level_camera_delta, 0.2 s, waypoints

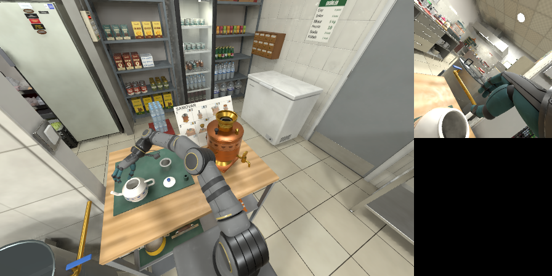R -362 542 346, -28 87 -40, -53 -49 -70, 28, tips 13 19 104, 18 60 105, 4 59 105. Base. Camera 1559, 0 66 75, 100 0 0

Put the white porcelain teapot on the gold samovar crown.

R499522500500497502501t500500500i500500500m500500500 B500500500
